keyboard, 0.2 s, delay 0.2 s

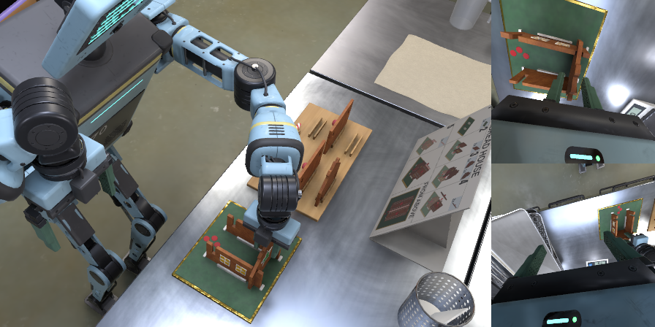R -210 618 402, 1 100 0, 52 0 86, 110. L 109 934 536, 0 100 0, 86 0 -51, 33. Base. Camera 1045, 5 77 64, 100 -7 0

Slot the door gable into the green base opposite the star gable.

L> r9 z4
